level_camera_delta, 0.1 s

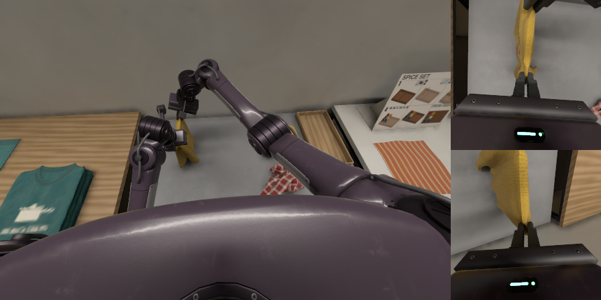R -205 533 451, -41 91 8, -91 -41 -7, 7. L -195 531 313, -3 93 35, 100 0 9, 5. Base. Head -6 62. Camera 1534, 0 88 47, 100 0 0

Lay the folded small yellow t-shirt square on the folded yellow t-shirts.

R501500500500500500498 L501500500500500500495 B504445500
